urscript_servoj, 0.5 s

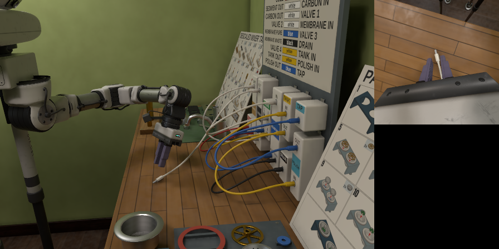R joints -63 86 85 115 -111 -99 95, 612 1 68, -33 -19 -92, -50 86 0, 20. Torso joints 637. Base. Camera 659 -950 505, 5 95 -31, 100 -6 -4
servoj([-1.0918, 1.4935, 1.4754, 2.0011, -1.9335, -1.7363, 1.6547])
rq_move(209)
set_torso([0.637])
set_base([0.000, 0.000, 0.0000])

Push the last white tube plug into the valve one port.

servoj([-1.1147, 1.4560, 1.5393, 2.0655, -1.7971, -1.6651, 1.5935])
